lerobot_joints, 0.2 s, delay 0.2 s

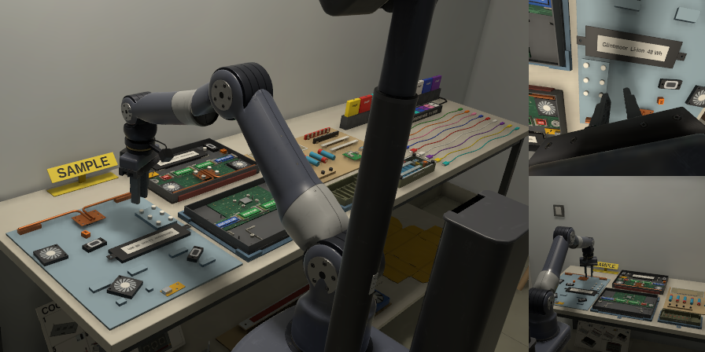R joints 0 56 52 0 71 -25, 656 5 94, 0 0 -100, -43 90 0, 26. Torso joints 492. Base. Camera -409 768 809, 59 -67 -44, -71 -70 10
{"j1.pos": -0.5, "j2.pos": 56.3, "j3.pos": 52.4, "j4.pos": -0.1, "j5.pos": 71.4, "j6.pos": -25.2, "grip.pos": 24, "t1.pos": 491.8, "forward.pos": 0.0, "left.pos": 0.0, "turn_left.pos": 0.0}

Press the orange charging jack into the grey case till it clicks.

{"j1.pos": -10.0, "j2.pos": 63.7, "j3.pos": 38.5, "j4.pos": 0.0, "j5.pos": 77.4, "j6.pos": -3.0, "grip.pos": 24, "t1.pos": 491.7, "forward.pos": 0.0, "left.pos": 0.0, "turn_left.pos": 0.0}
